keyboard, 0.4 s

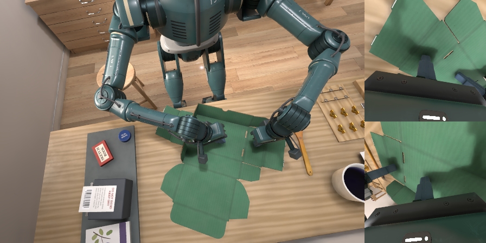R 91 662 203, 56 83 5, -81 56 -15, 0. L 221 663 188, -17 99 -4, -96 -17 -21, 0. Base. Camera 680, -8 91 40, 100 9 0

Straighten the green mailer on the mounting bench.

R> a12 w9 L> a12 w33
